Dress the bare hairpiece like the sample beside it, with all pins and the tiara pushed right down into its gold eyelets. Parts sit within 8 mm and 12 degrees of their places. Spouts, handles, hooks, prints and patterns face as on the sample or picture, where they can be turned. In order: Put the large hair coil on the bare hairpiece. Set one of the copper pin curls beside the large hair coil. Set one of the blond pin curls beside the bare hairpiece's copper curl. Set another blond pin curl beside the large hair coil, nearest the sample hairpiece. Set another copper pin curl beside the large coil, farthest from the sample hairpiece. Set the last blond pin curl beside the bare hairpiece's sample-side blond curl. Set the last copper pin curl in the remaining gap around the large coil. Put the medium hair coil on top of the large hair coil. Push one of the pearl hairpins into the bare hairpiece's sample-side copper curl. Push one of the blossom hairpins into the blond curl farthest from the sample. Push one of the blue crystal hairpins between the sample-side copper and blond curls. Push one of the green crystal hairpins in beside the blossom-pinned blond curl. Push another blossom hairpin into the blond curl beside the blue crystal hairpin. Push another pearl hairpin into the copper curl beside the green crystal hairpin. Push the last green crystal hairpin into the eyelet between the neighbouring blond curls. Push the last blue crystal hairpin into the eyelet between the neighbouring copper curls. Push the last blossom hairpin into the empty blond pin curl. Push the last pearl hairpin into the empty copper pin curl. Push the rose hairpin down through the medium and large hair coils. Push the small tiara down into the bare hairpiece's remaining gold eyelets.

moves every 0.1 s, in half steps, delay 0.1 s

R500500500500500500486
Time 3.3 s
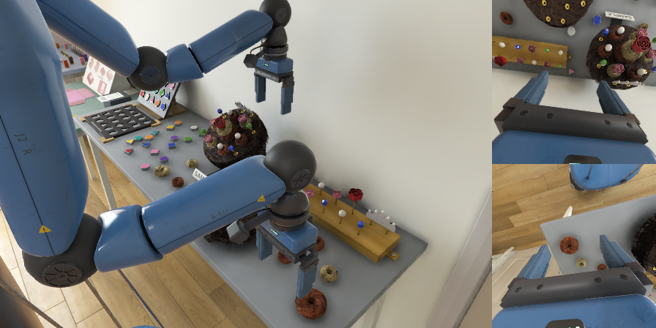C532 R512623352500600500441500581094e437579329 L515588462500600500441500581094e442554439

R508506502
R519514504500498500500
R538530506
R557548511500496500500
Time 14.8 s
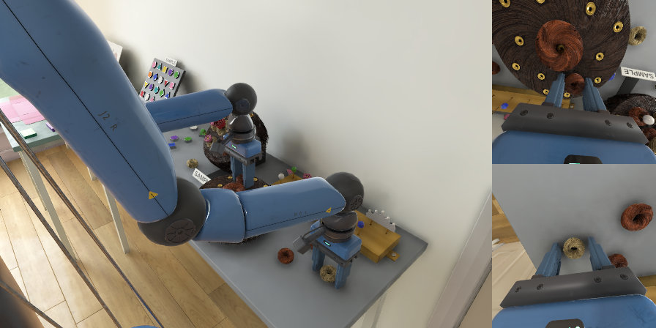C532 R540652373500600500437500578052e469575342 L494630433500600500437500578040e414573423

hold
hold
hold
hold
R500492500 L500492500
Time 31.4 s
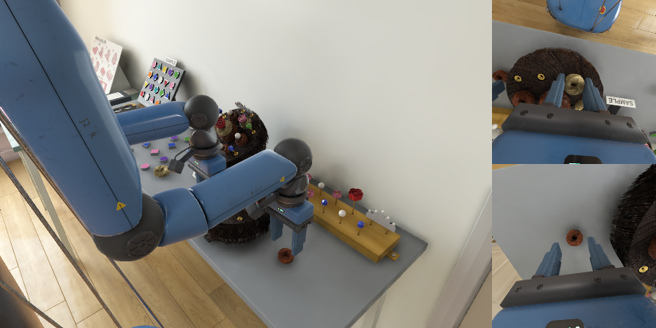C532 R518642387500600500436500577051e454579339 L473630416500600500437500577037e393579419

hold
R500500500500500500500
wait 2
R499508502
R499520502
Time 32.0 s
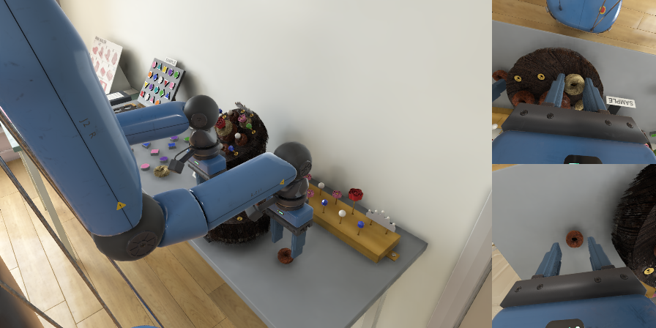C532 R518643387500600500437500577051e454579339 L473630416500600500437500577037e393579419

R501528503
R502532501
R500532500
R500526500
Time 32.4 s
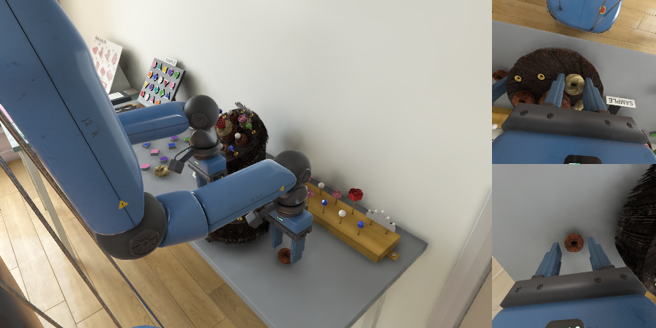C532 R518650387500600500437500577051e455578339 L473630416500600500437500577037e393579419

R500514500
hold
hold
R500500500500500500480 L499502502500500500531
hold
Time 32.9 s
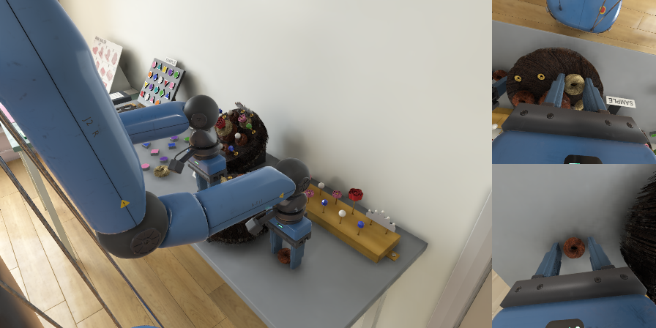C532 R518652387500600500437500577051e456578340 L473630416500600500437500577037e393579419

hold
hold
hold
hold
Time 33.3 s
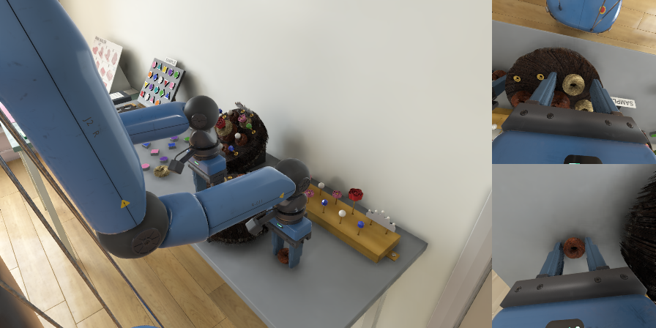C532 R518652387500600500437500577037e456578340 L473630416500600500437500577068e393579419

R500498500
R500488500500500500494 L500490500
R500472500 L500476500
R498450499 L496462507
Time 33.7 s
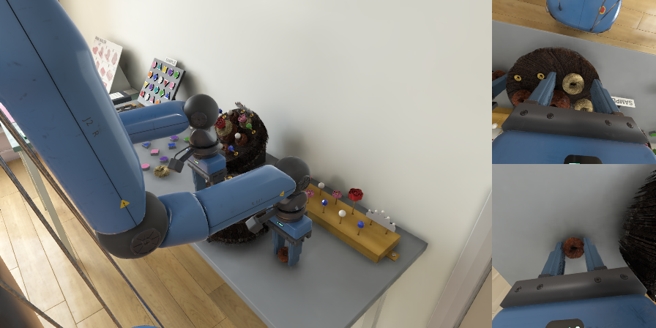C532 R518650387500600500437500577037e455578340 L473628416500600500437500577068e393579419

R497428501 L487452518501500498500
R488416504 L469468540
R477410512 L452498565503500499500
R457418521 L442520577
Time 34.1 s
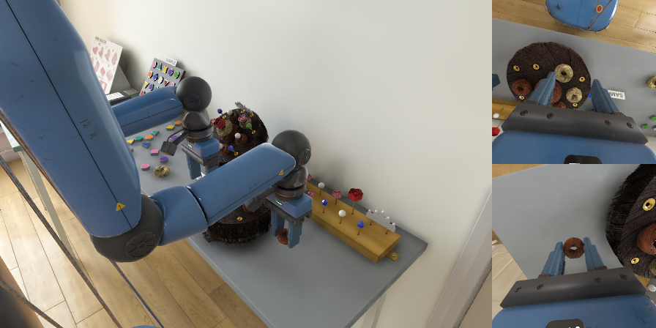C532 R517634388500600500437500577037e454579338 L468621422501600500437500578068e391579419

R438432530 L441528579501500498500
R422456537 L443530580
R413476541 L444530578504500498500
R410492542 L444530578
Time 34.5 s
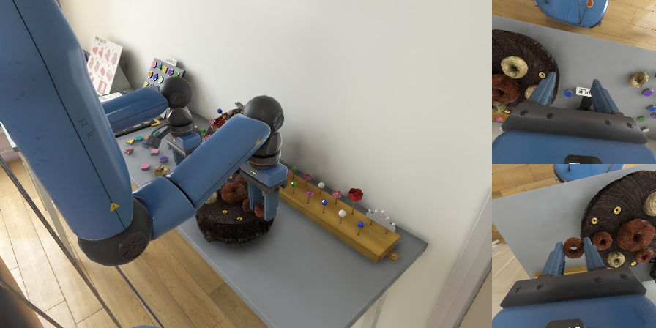C532 R500621396501600500437501577037e449579336 L454628442502600501437500577068e377579418

R412502543 L442530577
R425518536 L444530578503500499500
R444536527 L444532578504500498500
R468542514 L444532578
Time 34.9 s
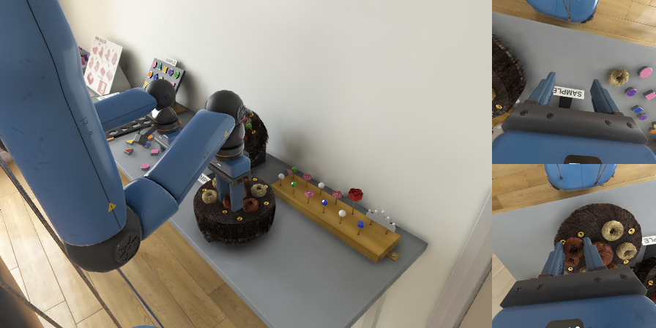C532 R484625403500600499437501577037e447579334 L442634459504600503437500577068e373579413

R490536506 L444532578503500499500
R499522502 L446528575
L453526567503500499500
L464520553
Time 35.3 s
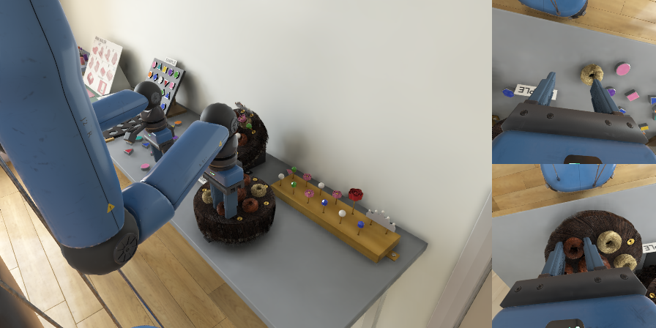C532 R483630404500600500437500577037e446579334 L430641475505600503437501577068e376579412

L476514537503500499500
L488508521
L496502507
hold
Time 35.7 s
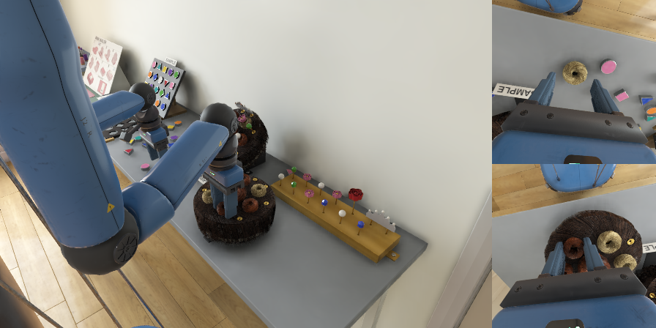C532 R483630404500600500437500577037e446579334 L427643480506600504437500577068e377579412

hold
L500510500
L500522500
L500530500
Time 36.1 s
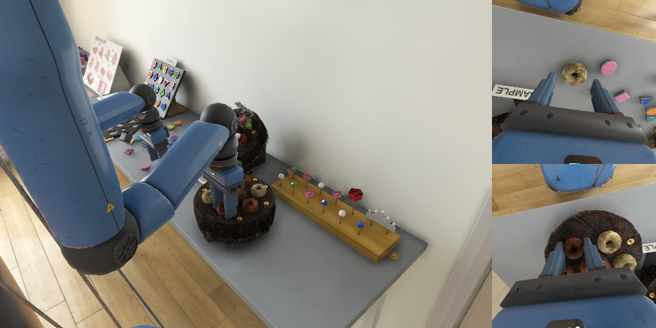C532 R483630404500600500437500577037e446579334 L427645480505600504437500577068e377579413

L500534500
L500530500
L500522500
L500512500
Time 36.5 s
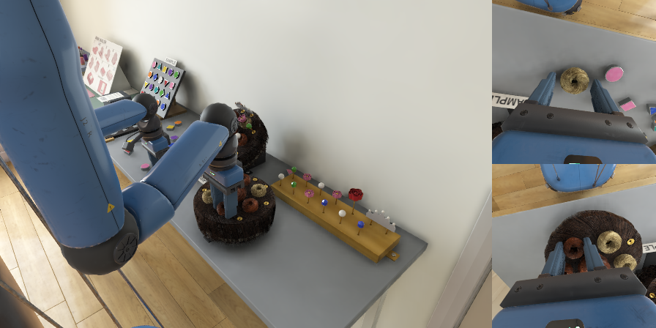C532 R483630404500600500437500577037e446579334 L427652480505600504437500577068e378579413

hold
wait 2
R500502500500500500512 L498500499500502500478
hold
L500500500500500500500
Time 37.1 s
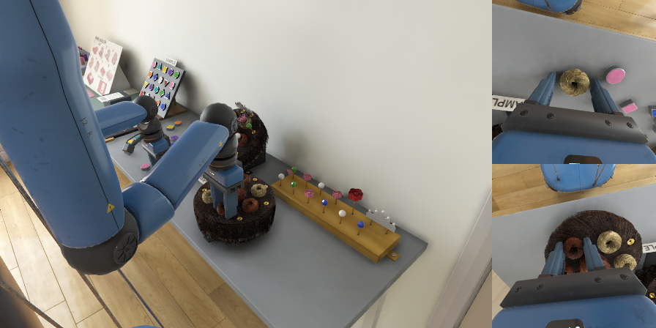C532 R483630404500600500437500577037e446579334 L426652480505600504437500578068e378579413

hold
R500500500
hold
R500492500 L500490500
